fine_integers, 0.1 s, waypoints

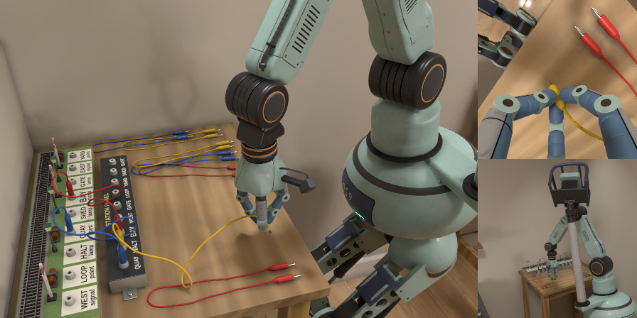R 331 153 58, -8 -1 -100, 98 18 -8, 6, tips 0 -10 145, 11 6 146, -10 4 146. Base. Camera 557 744 612, -24 -80 -55, -96 29 0
33057,15303,5844,-19777,-23670,872,612,0,-976,14495,1097,561,14585,-1029,415,14552,0,0,0

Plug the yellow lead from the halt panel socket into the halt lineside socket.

39896,14038,9545,-21149,-23713,-491,0,0,-289,14155,-140,-47,13897,364,9,13852,25,-44,-2
